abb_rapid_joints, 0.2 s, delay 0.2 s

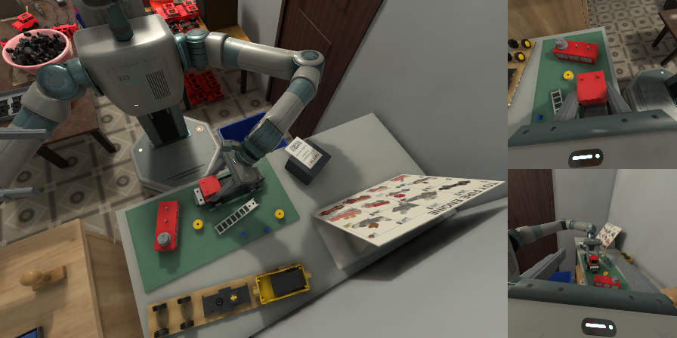R joints 48 54 11 120 -57 75 -8, 464 -269 1094, 30 94 -13, 95 -31 -3, 128. L joints 103 42 -92 102 -56 60 -37, 596 54 871, -2 -66 -76, -100 3 0, 58. Torso joints 447. Base. Camera 866 8 1556, -36 27 -90, 46 88 8
T_ROB_R: MoveAbsJ [47.7,54.5,10.7,119.8,-56.6,75.5,-7.9], vmax, fine, tool0;
T_ROB_R: g_MoveTo 128.0;
T_ROB_L: MoveAbsJ [103.0,41.6,-92.3,101.7,-55.8,59.9,-37.3], vmax, fine, tool0;
T_ROB_L: g_MoveTo 57.6;
Set_torso [447.0];
Set_base [0.0,0.0,0.0];

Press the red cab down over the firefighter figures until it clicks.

T_ROB_R: MoveAbsJ [47.8,54.4,10.5,119.7,-56.6,75.5,-7.9], vmax, fine, tool0;
T_ROB_L: MoveAbsJ [102.5,41.7,-92.6,101.9,-56.2,59.4,-37.6], vmax, fine, tool0;
T_ROB_L: g_MoveTo 47.5;
Set_base [-0.1,0.0,0.0];
